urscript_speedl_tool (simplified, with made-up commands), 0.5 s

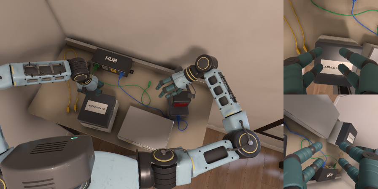R 96 832 345, -67 71 -22, -67 -71 -23, 30, tips 19 -23 131, 19 23 131, -19 23 131, -19 -23 131. L -225 879 373, 1 100 7, 99 0 -13, 30, tips 18 23 131, 19 -23 131, -19 -23 131, -19 23 131. Base. Camera 1084, 0 93 37, 100 0 0

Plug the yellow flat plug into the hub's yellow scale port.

right: speedl(in_tool([0.001, 0.000, 0.000, 0.00, 0.00, 0.00]), a=5)
right: rq_move(187)
right: set_thumb([0.000, 0.000, 0.000])
right: set_index([0.000, 0.000, 0.000])
right: set_middle([0.000, 0.000, 0.000])
right: set_ring([0.000, 0.000, 0.000])
left: speedl(in_tool([0.000, -0.001, -0.001, 0.00, 0.00, 0.00]), a=5)
left: rq_move(186)
left: set_thumb([0.000, 0.000, 0.000])
left: set_index([0.000, 0.000, 0.000])
left: set_middle([0.000, 0.000, 0.000])
left: set_ring([0.000, 0.000, 0.000])
set_base([-0.020, 0.003, 0.503])
